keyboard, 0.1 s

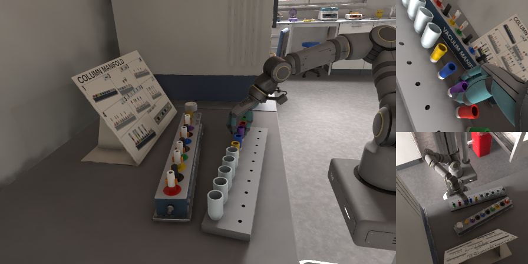R 119 373 738, 0 100 0, -99 0 -12, 14, tips 12 26 105, 21 52 106, 5 52 105. Base. Camera 431, -2 44 90, 100 4 0

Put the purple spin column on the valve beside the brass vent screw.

> a8 r10 w2 x13
